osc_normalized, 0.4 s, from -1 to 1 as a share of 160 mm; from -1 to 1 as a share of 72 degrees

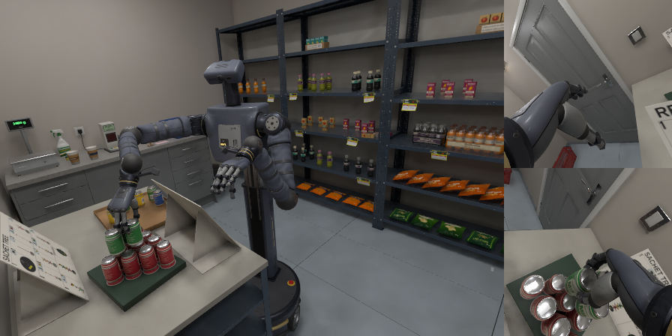R 666 -97 216, 0 -1 -100, 96 27 0, 45, tips 15 16 124, 24 76 125, 6 75 125, -10 42 56, -22 42 51. L 539 225 327, 57 0 -82, -82 0 -57, 96, tips 15 12 123, 21 -106 124, 4 -106 125, -13 -107 122, -28 -104 102. Base. Camera 1188 694 694, -82 -45 -34, -45 89 -9

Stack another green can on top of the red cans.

[0.000, -0.001, -0.038, 0.000, 0.000, 0.000, 0.36, 0.000, 0.000, 0.000, 0.000, 0.000, 0.000, 0.000, 0.000, 0.000, 0.000, 0.000, 0.000, 0.000, 0.000, 0.000, 0.000, 0.000, 0.000, 0.000, 0.000, 0.000, -1.00, 0.000, 0.000, 0.000, 0.000, 0.000, 0.000, 0.000, 0.000, 0.000, 0.000, 0.000, 0.000, 0.000, 0.000, 0.000, 0.000, 0.000, 0.000]
